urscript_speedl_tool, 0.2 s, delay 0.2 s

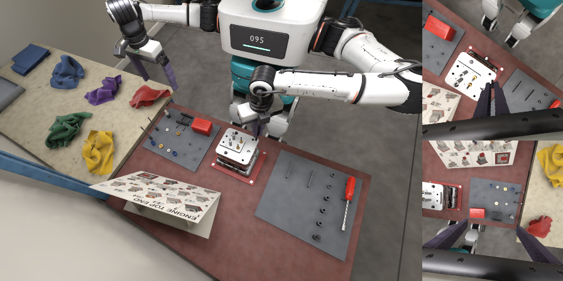R -272 507 536, 0 100 0, -88 0 48, 128. L 76 636 357, 0 100 -1, 97 0 25, 9. Base. Camera 866, -13 88 47, 99 15 0

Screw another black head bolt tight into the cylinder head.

speedl(in_tool([0.000, 0.000, 0.000, 0.00, 0.00, 0.00]), a=5) # right
rq_move(0) # right
speedl(in_tool([0.005, -0.001, 0.029, 0.00, 0.00, -0.03]), a=5) # left
rq_move(255) # left
set_base([0.000, 0.000, 0.00])
